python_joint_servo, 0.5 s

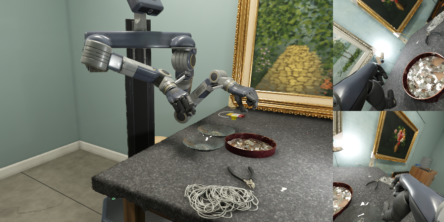R joints -7 95 -109 104 26 -84 136, 443 154 146, 38 40 -83, 92 -8 38, 23, tips 17 21 106, 17 73 108, 7 44 74, -10 40 66, -21 39 60. L joints -41 -12 89 135 26 -69 -25, 364 443 131, 34 38 -86, -88 -19 -43, 18, tips 17 -24 107, 17 -70 108, 6 -44 74, -10 -40 66, -22 -39 59. Torso joints 479. Camera 1298 -120 392, -95 19 -24, 20 98 0
right.servo_j([-0.124, 1.661, -1.909, 1.824, 0.447, -1.464, 2.372])
right.gripper.move(0.023)
right.move_thumb(0.017, 0.021, 0.106)
right.move_index(0.017, 0.073, 0.108)
right.move_middle(0.007, 0.044, 0.074)
right.move_ring(-0.010, 0.040, 0.066)
right.move_little(-0.021, 0.039, 0.060)
left.servo_j([-0.711, -0.206, 1.561, 2.348, 0.451, -1.206, -0.439])
left.gripper.move(0.018)
left.move_thumb(0.017, -0.024, 0.107)
left.move_index(0.017, -0.070, 0.108)
left.move_middle(0.006, -0.044, 0.074)
left.move_ring(-0.010, -0.040, 0.066)
left.move_little(-0.022, -0.039, 0.059)
torso.move(0.479)

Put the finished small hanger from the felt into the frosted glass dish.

finish()
